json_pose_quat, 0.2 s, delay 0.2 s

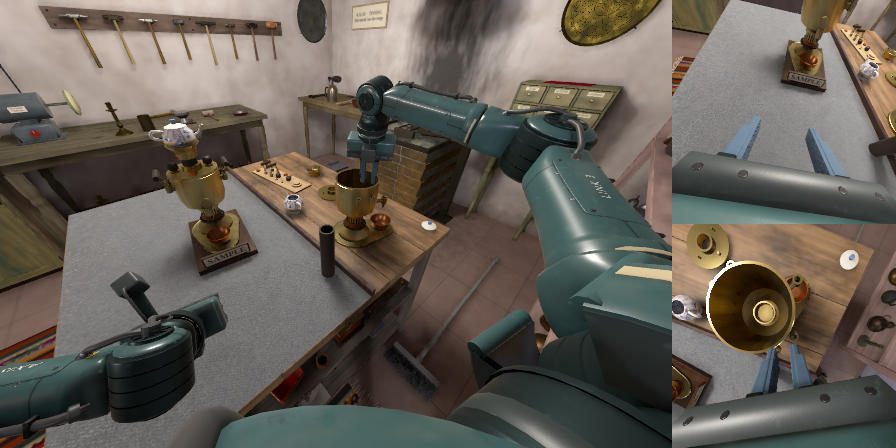R 570 -373 270, 16 -13 -98, -66 -75 -1, 17. L 422 92 181, 79 6 -61, 8 -100 1, 63. Base. Head -27 38. Camera 106 -39 551, 70 -36 -62, -45 -89 0
{"right": {"position": [0.570, -0.373, 0.270], "rotation": [0.032, 0.931, -0.350, 0.098], "gripper": 0.017}, "left": {"position": [0.422, 0.092, 0.181], "rotation": [0.016, -0.897, -0.039, -0.439], "gripper": 0.063}, "base": [0.000, 0.000, 0.000], "head": [-0.468, 0.665]}

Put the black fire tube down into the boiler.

{"right": {"position": [0.549, -0.322, 0.265], "rotation": [0.039, 0.955, -0.234, 0.179], "gripper": 0.068}, "left": {"rotation": [0.016, -0.898, -0.040, -0.439]}, "head": [-0.467, 0.665]}
